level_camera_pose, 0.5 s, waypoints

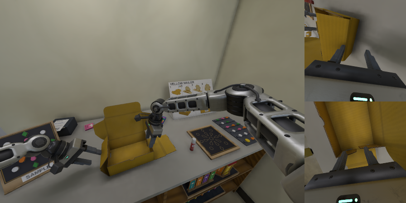R -16 435 381, -22 97 -7, -32 0 95, 52. L -272 448 297, 59 75 29, -71 65 -27, 60. Base. Camera 1289, 0 46 89, 100 0 0
R496609345478597493468500595052 L432612324559575529429565473060 B500500500

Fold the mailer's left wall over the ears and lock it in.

R497612345479597493468500595053 L439612327555574539430566473060
